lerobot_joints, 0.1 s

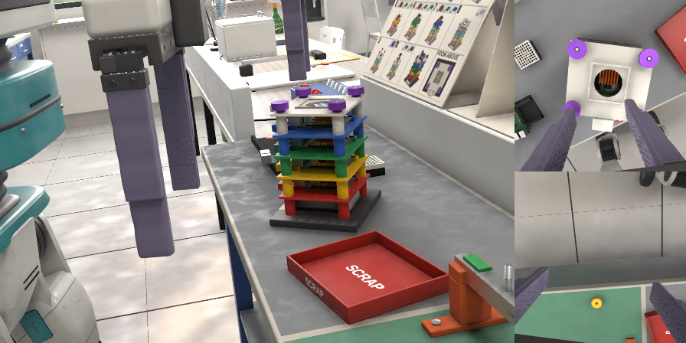R joints -28 111 26 105 107 -82 23, 403 -429 207, 0 0 -100, 0 100 0, 128. L joints 96 15 -84 75 93 -99 -126, 517 58 228, 0 0 -100, -11 -99 0, 62. Torso joints 379. Base. Camera 510 -901 379, -7 95 -30, 99 4 -11
{"right_j1.pos": -27.9, "right_j2.pos": 110.8, "right_j3.pos": 26.2, "right_j4.pos": 104.6, "right_j5.pos": 107.0, "right_j6.pos": -82.4, "right_j7.pos": 23.1, "right_grip.pos": 100, "left_j1.pos": 95.9, "left_j2.pos": 15.4, "left_j3.pos": -83.5, "left_j4.pos": 75.0, "left_j5.pos": 93.2, "left_j6.pos": -99.2, "left_j7.pos": -126.1, "left_grip.pos": 48, "t1.pos": 379.4, "forward.pos": 0.0, "left.pos": 0.0, "turn_left.pos": 0.0}

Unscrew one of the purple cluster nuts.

{"right_j1.pos": -27.8, "right_j2.pos": 110.8, "right_j3.pos": 26.2, "right_j4.pos": 104.6, "right_j5.pos": 107.0, "right_j6.pos": -82.5, "right_j7.pos": 23.1, "right_grip.pos": 100, "left_j1.pos": 95.4, "left_j2.pos": 12.4, "left_j3.pos": -83.1, "left_j4.pos": 77.5, "left_j5.pos": 93.2, "left_j6.pos": -99.0, "left_j7.pos": -145.7, "left_grip.pos": 48, "t1.pos": 379.1, "forward.pos": 0.0, "left.pos": 0.0, "turn_left.pos": 0.0}
